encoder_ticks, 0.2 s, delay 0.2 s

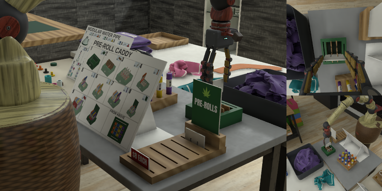R joints -9 41 21 66 0 52 -93, 745 111 154, -1 0 -100, -98 -20 1, 80. Torso joints 330. Base. Camera -61 -1024 598, 39 85 -35, 91 -42 0
1948,2519,2284,2795,2048,2643,990,80,330,0,0,2048

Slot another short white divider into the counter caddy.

1949,2537,2296,2791,2050,2613,976,71,330,0,0,2048
